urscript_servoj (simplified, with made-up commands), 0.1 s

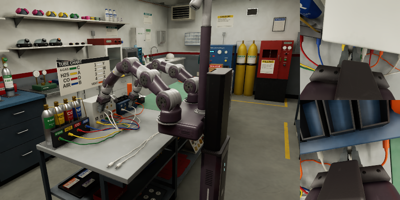R joints 13 59 7 68 14 22 -24, 655 -303 64, 42 0 -91, -1 -100 0, 14. L joints -14 53 3 71 -10 30 21, 654 63 134, 41 -1 -91, 0 -100 2, 14. Torso joints 755. Base. Camera -385 1137 623, 49 -83 -28, -87 -50 -2
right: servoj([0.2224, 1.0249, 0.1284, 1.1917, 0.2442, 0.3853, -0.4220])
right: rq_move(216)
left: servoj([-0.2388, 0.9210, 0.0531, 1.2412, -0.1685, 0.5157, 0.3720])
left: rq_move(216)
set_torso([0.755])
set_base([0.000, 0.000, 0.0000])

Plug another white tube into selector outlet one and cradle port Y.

right: servoj([0.2227, 1.0260, 0.1280, 1.1907, 0.2443, 0.3869, -0.4219])
right: rq_move(175)
left: servoj([-0.2392, 0.9218, 0.0525, 1.2400, -0.1688, 0.5180, 0.3722])
left: rq_move(175)
